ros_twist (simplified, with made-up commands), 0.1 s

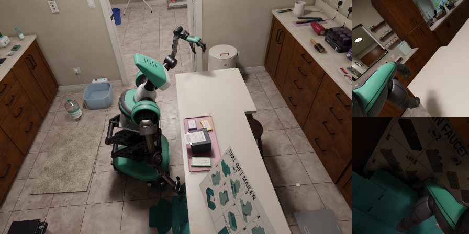R 356 -453 167, -17 -7 -98, 99 -3 -17, 96, tips 15 -12 123, 21 106 124, 4 106 125, -13 107 122, -28 103 103. L 560 254 1083, 36 -21 -91, -79 45 -42, 63, tips 14 -8 124, 24 -86 125, 6 -85 125, -10 -40 66, -21 -39 60. Base. Camera 363 -1425 2007, -2 73 -68, 99 -6 -8

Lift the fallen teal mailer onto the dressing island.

right_twist: {linear: {x: 0.002, y: -0.007, z: -0.002}, angular: {x: 0.00, y: 0.00, z: 0.00}}
right_gripper: {position: 0.096}
right_thumb: {thumb_x: 0.000, thumb_y: 0.000, thumb_z: 0.000}
right_index: {index_x: 0.000, index_y: 0.000, index_z: 0.000}
right_middle: {middle_x: 0.000, middle_y: 0.000, middle_z: 0.000}
right_ring: {ring_x: 0.000, ring_y: 0.000, ring_z: 0.000}
right_little: {little_x: 0.000, little_y: 0.000, little_z: 0.000}
left_twist: {linear: {x: 0.000, y: 0.000, z: 0.000}, angular: {x: 0.00, y: 0.00, z: 0.00}}
left_gripper: {position: 0.063}
left_thumb: {thumb_x: 0.000, thumb_y: 0.000, thumb_z: 0.000}
left_index: {index_x: 0.000, index_y: 0.000, index_z: 0.000}
left_middle: {middle_x: 0.000, middle_y: 0.000, middle_z: 0.000}
left_ring: {ring_x: 0.000, ring_y: 0.000, ring_z: 0.000}
left_little: {little_x: 0.000, little_y: 0.000, little_z: 0.000}
cmd_vel: {linear: {x: 0.000, y: 0.000}, angular: {z: 0.00}}
